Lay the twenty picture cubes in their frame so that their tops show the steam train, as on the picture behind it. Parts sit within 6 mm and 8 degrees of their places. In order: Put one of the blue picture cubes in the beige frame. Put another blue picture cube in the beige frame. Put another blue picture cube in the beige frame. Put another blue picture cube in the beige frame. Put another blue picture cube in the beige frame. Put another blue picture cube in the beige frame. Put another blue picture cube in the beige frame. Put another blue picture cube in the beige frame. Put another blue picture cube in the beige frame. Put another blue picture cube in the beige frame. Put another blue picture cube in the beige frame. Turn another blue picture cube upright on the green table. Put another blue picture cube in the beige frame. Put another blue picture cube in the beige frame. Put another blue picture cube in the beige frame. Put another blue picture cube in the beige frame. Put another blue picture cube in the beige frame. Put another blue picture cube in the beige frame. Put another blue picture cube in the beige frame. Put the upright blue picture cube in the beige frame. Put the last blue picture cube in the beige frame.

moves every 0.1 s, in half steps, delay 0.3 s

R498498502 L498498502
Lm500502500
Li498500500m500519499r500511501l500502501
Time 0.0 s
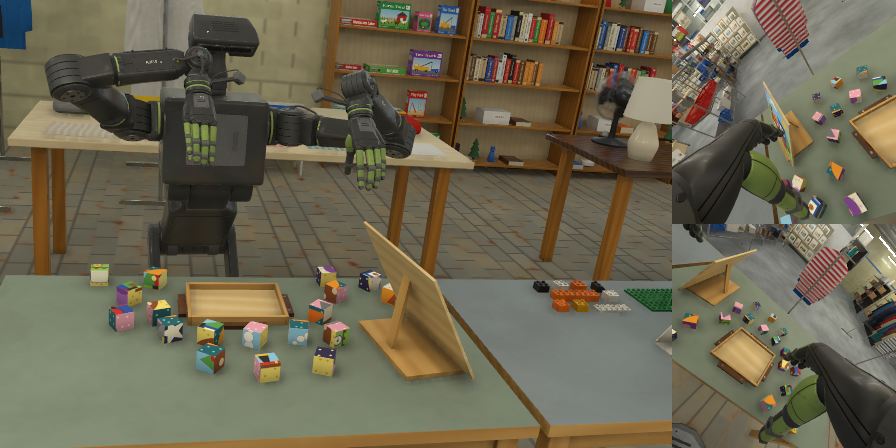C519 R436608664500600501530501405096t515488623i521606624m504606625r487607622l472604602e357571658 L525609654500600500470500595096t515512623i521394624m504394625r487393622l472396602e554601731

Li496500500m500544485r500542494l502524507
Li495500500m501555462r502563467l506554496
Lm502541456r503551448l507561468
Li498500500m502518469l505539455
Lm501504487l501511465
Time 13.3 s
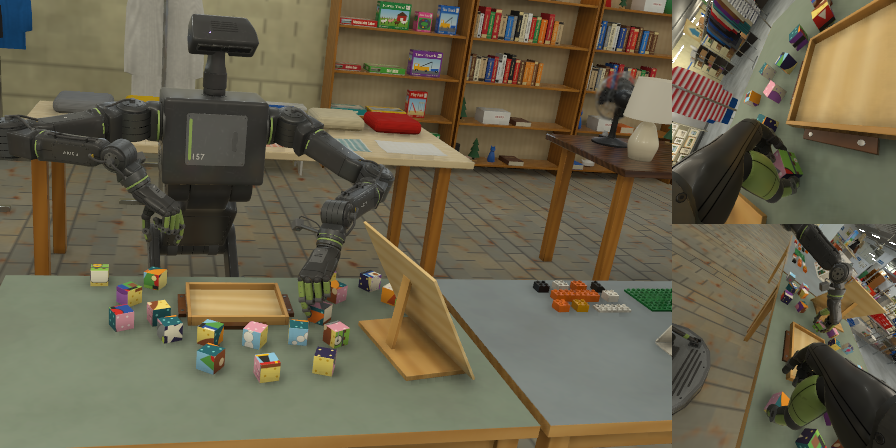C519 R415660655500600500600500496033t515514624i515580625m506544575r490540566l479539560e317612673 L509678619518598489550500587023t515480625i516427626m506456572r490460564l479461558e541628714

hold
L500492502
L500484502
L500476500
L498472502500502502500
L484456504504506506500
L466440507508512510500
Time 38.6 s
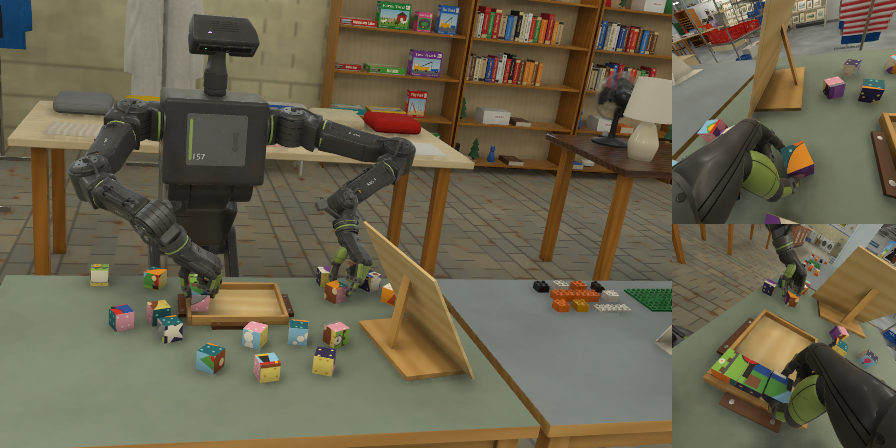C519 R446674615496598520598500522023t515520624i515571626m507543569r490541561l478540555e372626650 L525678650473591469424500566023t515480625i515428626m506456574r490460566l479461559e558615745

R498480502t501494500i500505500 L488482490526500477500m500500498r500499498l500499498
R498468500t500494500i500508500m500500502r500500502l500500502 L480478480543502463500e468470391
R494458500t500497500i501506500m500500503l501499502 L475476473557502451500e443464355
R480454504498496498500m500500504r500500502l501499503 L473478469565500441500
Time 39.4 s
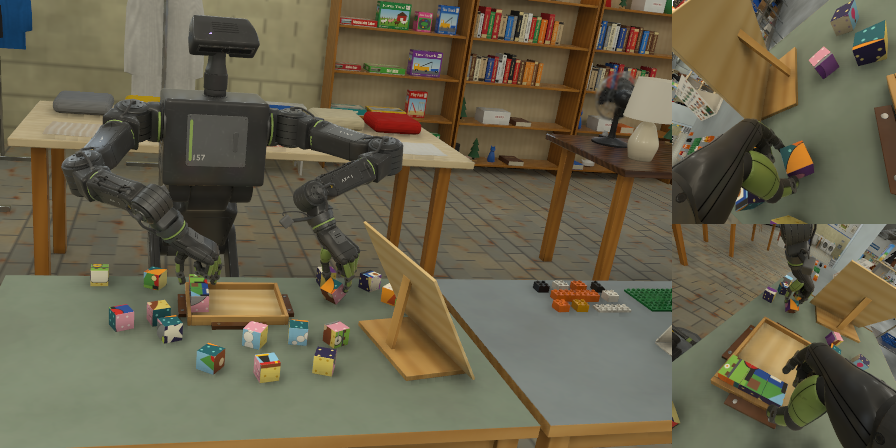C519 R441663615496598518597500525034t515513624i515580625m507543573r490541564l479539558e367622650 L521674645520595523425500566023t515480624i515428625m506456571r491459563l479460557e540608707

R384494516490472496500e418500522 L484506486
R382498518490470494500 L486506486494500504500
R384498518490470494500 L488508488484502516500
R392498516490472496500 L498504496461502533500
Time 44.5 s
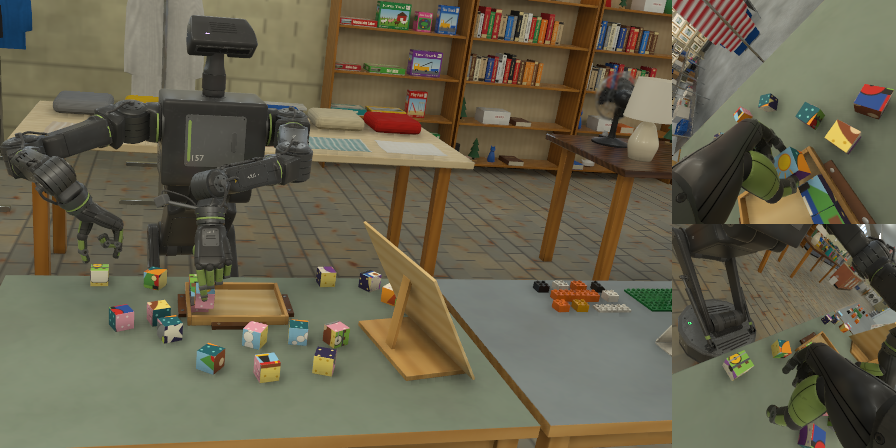C519 R389660621500600500577500564034t515513624i515580625m507543575r490541566l479539559e330619663 L448666602501598518479482596022t515479624i515428625m506456569r490459561l478460555e487612681

L494510502
L496508502t500497500i500504500
Lt500499500i500501500
L502496504t500501500i500499500
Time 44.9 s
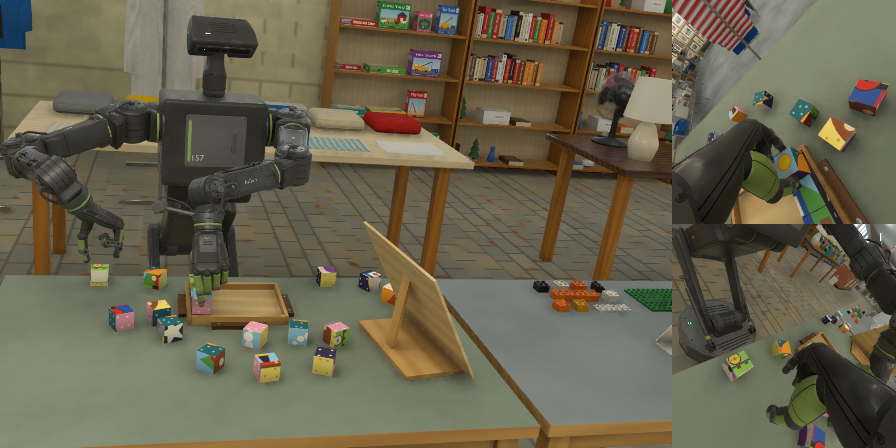C519 R389660621500600500577500564034t515513624i515580625m507543575r490541566l479539559e330619663 L447670602501598518479483596022t515479624i515428625m506456569r490459561l479460555e486614681

L502488504t500503500i500497500
L502482504500502498500t500505500i500495500
L500476510500508494500t500506500i500494500m500500503r500500502l500500502
L498470518498516492500i500495500m500500504
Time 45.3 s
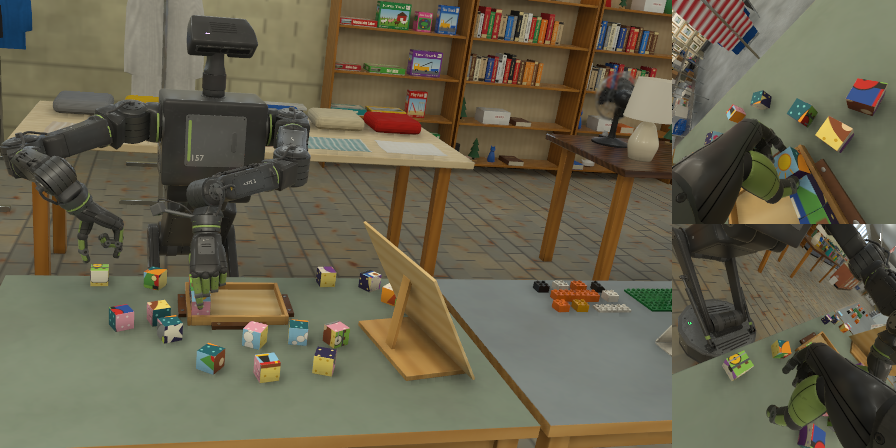C519 R389660621500600500577500564034t515513624i515580625m507543575r490541566l479539559e330619663 L447670603501598518479483596024t515481624i515427625m506456569r490459561l479460555e486614681

L497466526496530486500m500500504r500500502
L495470536494542478500m500500503r500500502l500500502
L493482544493550474500r500500502e534478505
L493492548489554474500r500500502e542478507
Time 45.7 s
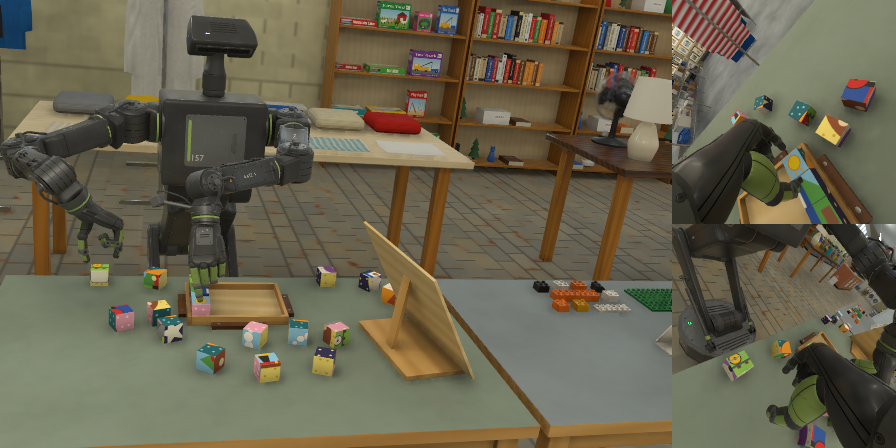C519 R389660621500600500577500564034t515513624i515580625m507543575r490541566l479539559e330619663 L446664605510598516490485598033t515486624i515420625m506456572r490459563l479460557e490610681

L495498552486556476500r500500502l500501501
L497504554484558476500
L497502552480558478500
L497506552480558480500l501500501
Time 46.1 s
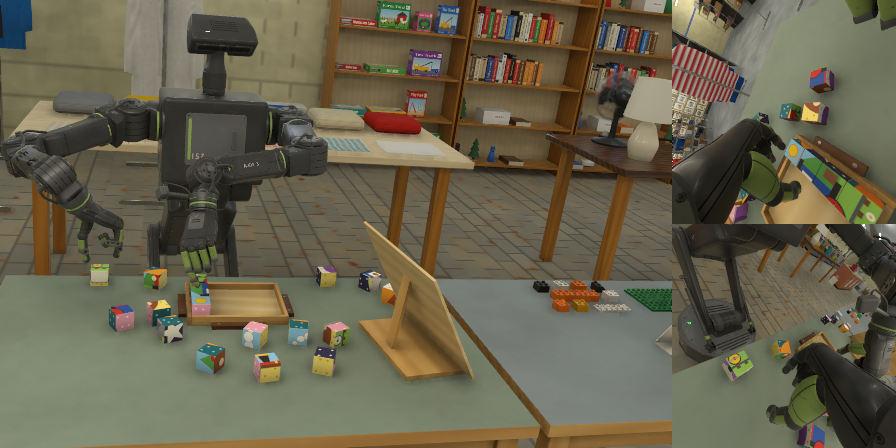C519 R389660621500600500577500564034t515513624i515580625m507543575r490541566l479539559e330619663 L446662615533595499527492596034t515487624i515420625m506456574r490459565l478460559e499606683

L499514550480554484500
L499520544480548488500e542504517
L499520534486536492500
L502514522490522496500
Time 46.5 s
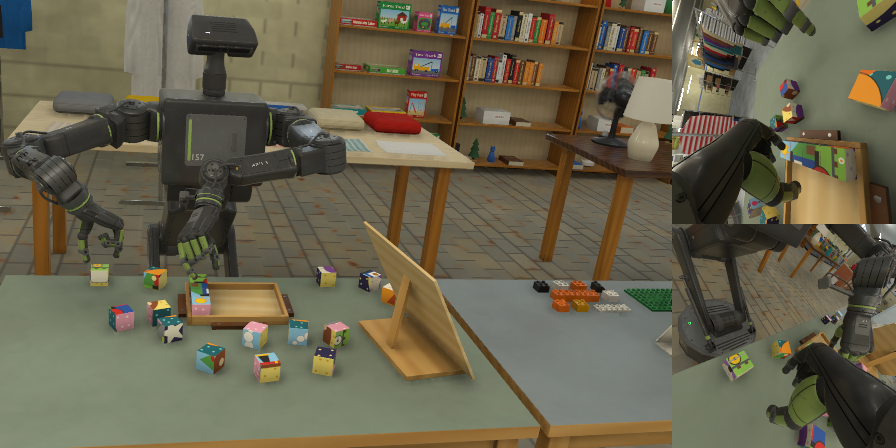C519 R389660621500600500577500564034t515513624i515580625m507543575r490541566l479539559e330619663 L445664624540586468564498576034t515487624i515420625m506456574r490459566l479461560e511605686

L502510514496512498500
hold
hold
hold
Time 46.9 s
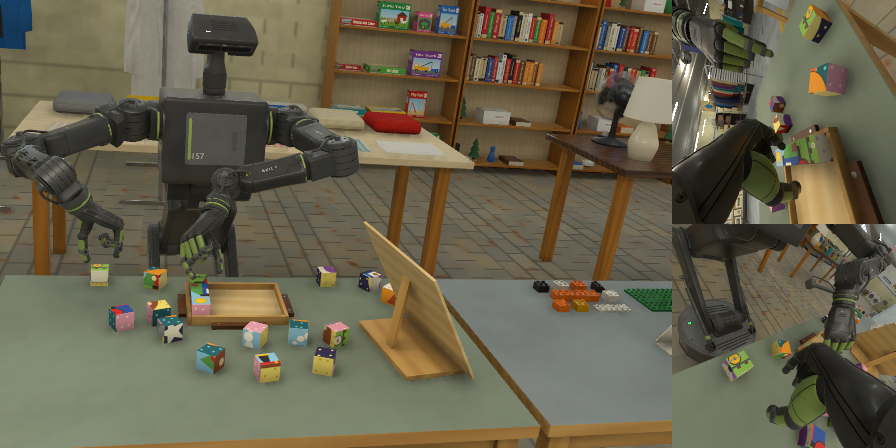C519 R389660621500600500577500564034t515513624i515580625m507543575r490541566l479539559e330619663 L445667629537581454578500562034t515487624i515420625m506456574r490459566l479461560e516607689

L502498502
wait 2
B503499499
B512496496
B525492492
L500502494500500500500 B537488489
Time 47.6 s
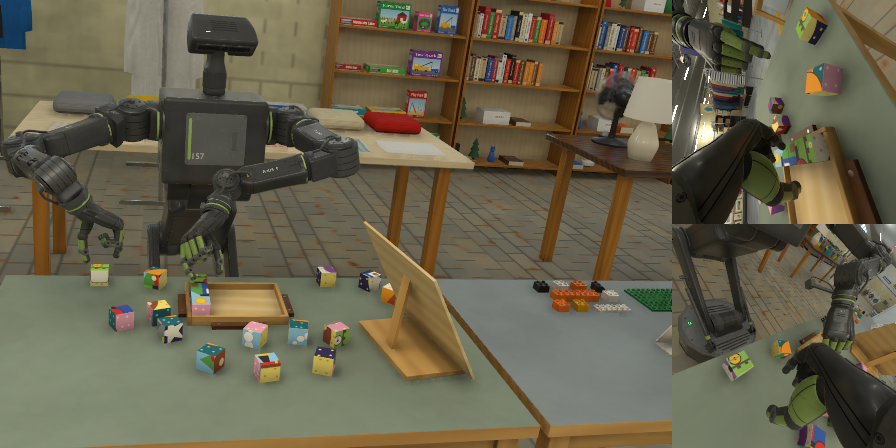C519 R389660621500600500577500564034t515513624i515580625m507543575r490541566l479539559e330619663 L445667629536581454578500562034t515487624i515420625m506456574r490459566l479461560e516607689

B545485487
B550483485
B551482484
B547484485
